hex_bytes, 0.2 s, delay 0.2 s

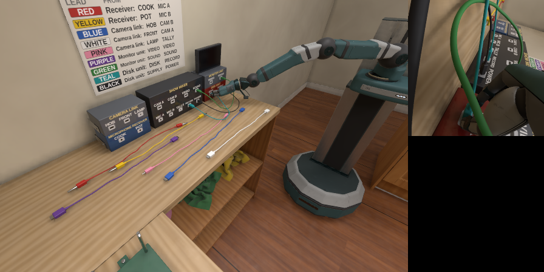R 54 498 1040, -67 44 60, -69 -8 -72, 3, tips 16 34 124, 16 59 126, 7 45 63. Base. Camera 540, 0 62 79, 100 0 0

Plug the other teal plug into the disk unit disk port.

7FA7FA800800800800F3B7EE71984E7DE8F58598008008007FF800803
